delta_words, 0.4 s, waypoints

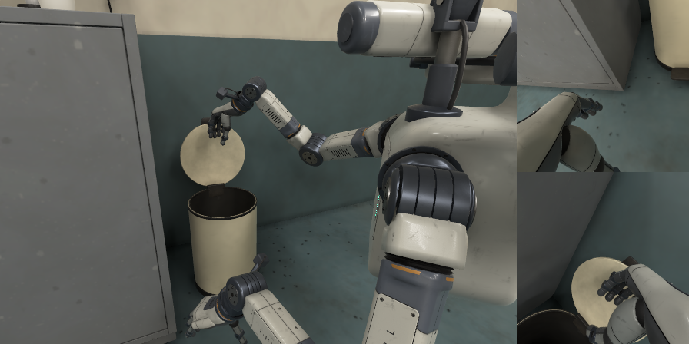R -136 245 942, -24 97 4, -66 -19 72, 45, tips 15 17 125, 21 76 126, 4 77 125, -13 77 122, -28 79 109. L -84 587 482, 12 99 10, 90 -6 -43, 96, tips 15 12 123, 21 -106 124, 4 -106 125, -13 -107 122, -28 -104 102. Camera 817, 0 36 93, 100 -1 0

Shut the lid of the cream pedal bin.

R left 25 up 93 away 61 tipaway 3 cw 7 tipleft 7t501500499m500500499r500500500l500500500 L right 0
